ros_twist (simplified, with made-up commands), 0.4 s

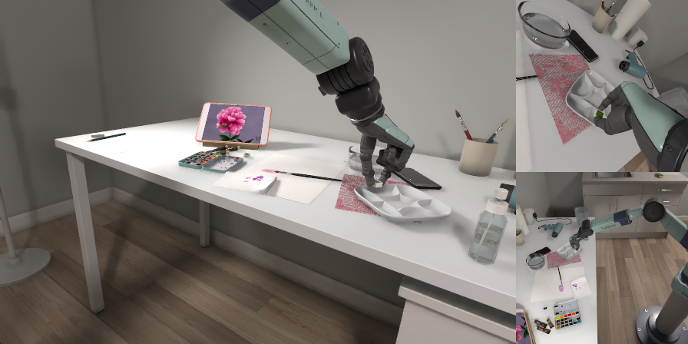R 733 324 809, 0 0 -100, 99 12 0, 3, tips 15 35 124, 16 60 125, 6 45 63, -11 42 56, -22 42 51. Camera 390 -220 1019, 18 93 -33, 98 -17 4

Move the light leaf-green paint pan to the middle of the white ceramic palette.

twist: {linear: {x: 0.112, y: -0.003, z: -0.049}, angular: {x: 0.00, y: 0.00, z: 0.06}}
gripper: {position: 0.000}
thumb: {thumb_x: 0.000, thumb_y: 0.000, thumb_z: 0.000}
index: {index_x: 0.000, index_y: 0.000, index_z: 0.000}
middle: {middle_x: 0.000, middle_y: 0.000, middle_z: 0.000}
ring: {ring_x: 0.000, ring_y: 0.000, ring_z: 0.000}
little: {little_x: 0.000, little_y: 0.000, little_z: 0.000}
